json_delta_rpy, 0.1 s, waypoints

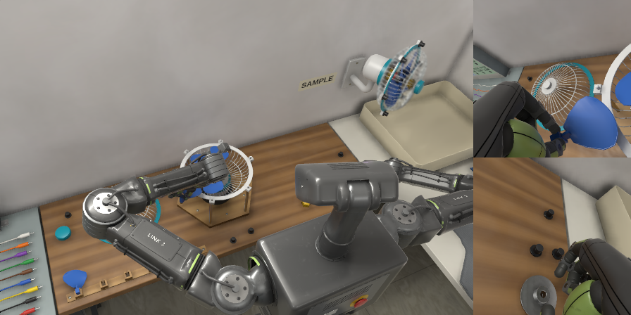R 357 -458 27, 0 0 -100, 92 -40 0, 22, tips 16 21 107, 17 73 107, 6 44 74, -10 40 66, -22 39 60. L 433 195 192, -1 3 -100, -75 -66 -1, 0, tips 15 -36 124, 16 -56 125, 7 -44 63, -10 -42 56, -22 -42 51. Base. Camera -281 403 1222, 58 -31 -76, -41 -91 6

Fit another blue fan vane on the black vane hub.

{"right": {"position": {"x": -0.2, "y": 0.6, "z": 0.3}, "rotation": {"roll": 0.1, "pitch": -0.2, "yaw": 0.6}, "grip": 0.24, "thumb": {"thumb_x": 0.0, "thumb_y": -0.2, "thumb_z": 0.1}, "index": {"index_x": -0.6, "index_y": 0.4, "index_z": 0.2}, "middle": {"middle_x": 0.0, "middle_y": 0.1, "middle_z": -0.4}, "ring": {"ring_x": 0.0, "ring_y": 0.0, "ring_z": 0.1}, "little": {"little_x": 0.2, "little_y": 0.0, "little_z": 0.1}}, "left": {"position": {"x": 59.7, "y": -136.1, "z": 30.0}, "rotation": {"roll": -1.1, "pitch": -0.5, "yaw": -27.7}, "grip": 0.01, "thumb": {"thumb_x": 1.1, "thumb_y": -13.7, "thumb_z": -4.6}, "index": {"index_x": 2.1, "index_y": 12.9, "index_z": -5.0}, "middle": {"middle_x": 0.0, "middle_y": -0.1, "middle_z": -0.1}, "ring": {"ring_x": -1.0, "ring_y": -0.9, "ring_z": -0.9}, "little": {"little_x": 0.6, "little_y": 0.9, "little_z": 0.5}}, "base": {"forward": 0.2, "left": -0.7, "turn_left": 0.0}}
